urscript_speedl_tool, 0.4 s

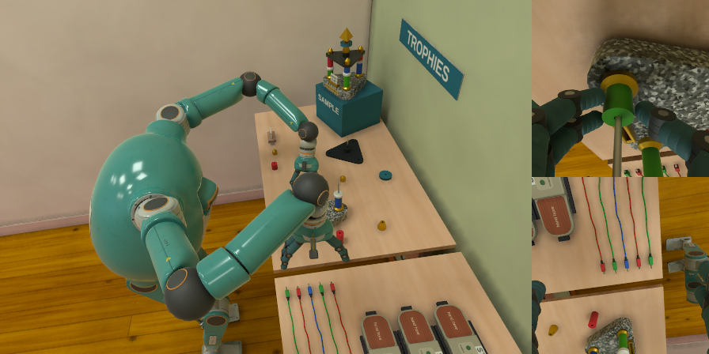R 31 749 528, 0 100 1, -100 0 1, 126, tips 0 -75 146, 12 74 147, -12 74 147. L 35 977 989, -12 93 -35, 95 0 -32, 25, tips 0 21 146, 12 -21 146, -12 -22 147. Base. Camera 1056, -8 66 74, 99 11 0

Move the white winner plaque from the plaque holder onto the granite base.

speedl(in_tool([0.000, 0.000, 0.000, 0.00, 0.00, 0.00]), a=5) # right
rq_move(0) # right
set_thumb([0.000, 0.000, 0.000]) # right
set_index([0.000, 0.000, 0.000]) # right
set_middle([0.000, 0.000, 0.000]) # right
speedl(in_tool([-0.010, -0.016, -0.089, -0.01, 0.06, -0.04]), a=5) # left
rq_move(182) # left
set_thumb([0.000, 0.010, 0.003]) # left
set_index([0.000, -0.007, 0.003]) # left
set_middle([0.000, -0.005, 0.002]) # left
set_base([0.000, 0.000, 0.000])
